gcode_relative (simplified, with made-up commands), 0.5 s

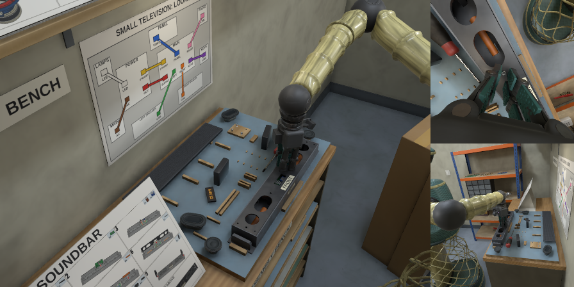R 589 -209 88, 0 0 -100, -35 94 0, 15. Base. Camera 631 727 897, 15 -77 -62, -98 -18 -1

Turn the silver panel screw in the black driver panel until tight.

G91 G1 X-3.5 Y3.7 Z0.0 A-0.1 B-0.1 C27.0 S0.0
